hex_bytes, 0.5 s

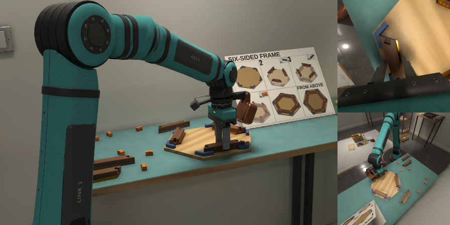R 146 420 1134, 0 100 0, -31 0 95, 42. Camera 455, -2 26 96, 100 6 0

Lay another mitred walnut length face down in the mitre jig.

93283F6258058078008BF
